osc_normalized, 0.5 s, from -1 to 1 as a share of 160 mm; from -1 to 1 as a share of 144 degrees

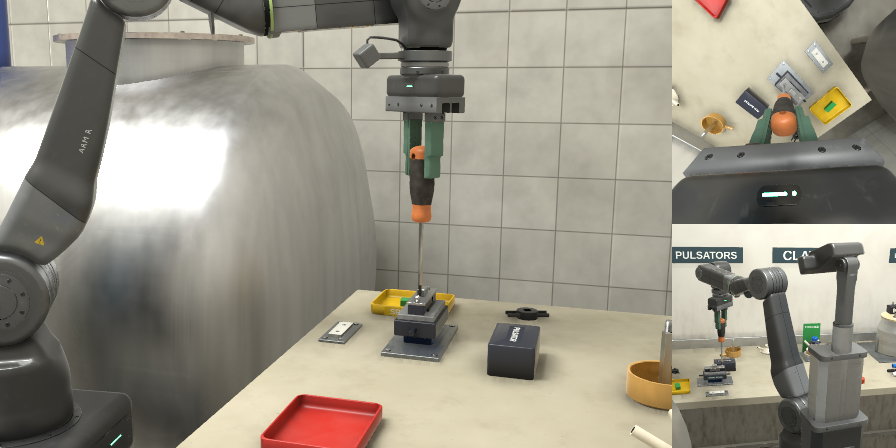R 585 149 252, 0 -1 -100, -66 75 0, 31. Camera 661 -903 367, -18 97 -18, 98 18 0

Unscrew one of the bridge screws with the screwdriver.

[-0.006, -0.008, -0.002, -0.001, 0.000, -0.426, 0.73]
